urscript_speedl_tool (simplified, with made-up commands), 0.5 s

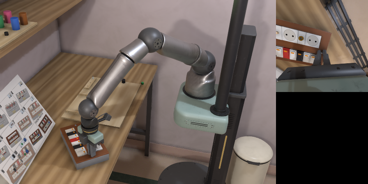R -169 938 1013, 0 100 1, 72 0 -70, 7. Base. Camera 996, 1 53 85, 100 -2 0

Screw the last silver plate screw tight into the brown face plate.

speedl(in_tool([0.000, 0.000, 0.000, 0.00, 0.00, 2.17]), a=5)
rq_move(254)
set_base([0.000, 0.000, 0.000])
